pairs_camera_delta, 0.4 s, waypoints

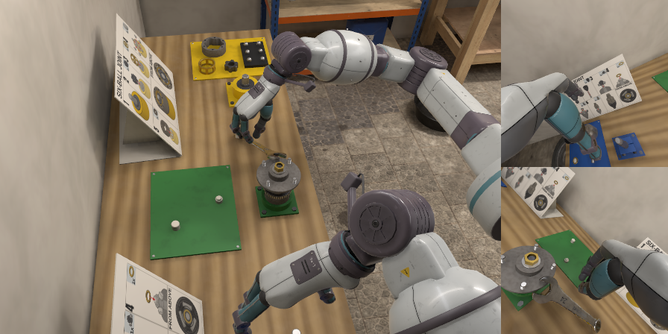R 6 -91 1291, -2 66 75, -88 34 -32, 4, tips 21 46 153, 30 70 155, 6 70 155. L 57 223 731, -1 65 76, 96 -22 20, 119, tips 21 14 152, 30 -130 154, 6 -130 154. Base. Camera 1876, 1 -66 -76

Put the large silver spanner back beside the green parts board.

R: position x=+10 y=-11 z=+25 rotation rx=-11.4 ry=-0.4 rz=+1.5 grip=+34 thumb thumb_x=+0 thumb_y=-18 thumb_z=+0 index index_x=+0 index_y=+18 index_z=+0 middle middle_x=+0 middle_y=+17 middle_z=+0 | L: position x=+0 y=-1 z=+0 | base forward=+0 left=+0 turn_left=+0.0
